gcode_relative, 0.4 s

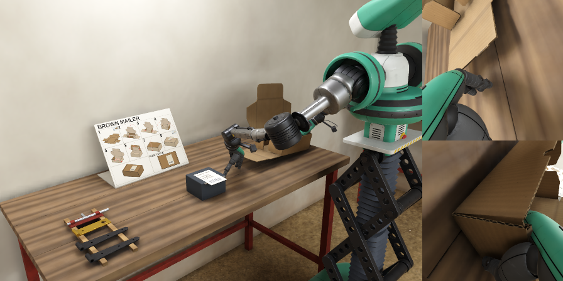R 499 -150 872, 61 0 -79, -5 100 -4, 4, tips 16 39 123, 22 59 124, 4 58 125, -12 57 121, -27 56 108. L 450 350 881, 24 20 -95, -32 94 12, 96, tips 15 16 121, 21 -105 124, 4 -110 124, -12 -109 120, -28 -108 100. Base. Camera -637 1364 1559, 72 -60 -34, -64 -76 -3

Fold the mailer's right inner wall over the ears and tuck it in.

T1 G91 G1 X0.3 Y0.4 Z-8.5 A-0.5 B-0.2 C0.0 S0.0
T1 M100 (thumb) -1.4 -12.7 7.2
T1 M100 (index) 0.6 7.1 2.8
T1 M100 (middle) -0.1 2.9 1.2
T2 G91 G1 X0.0 Y0.0 Z0.0 A0.0 B0.0 C0.0 S95.4
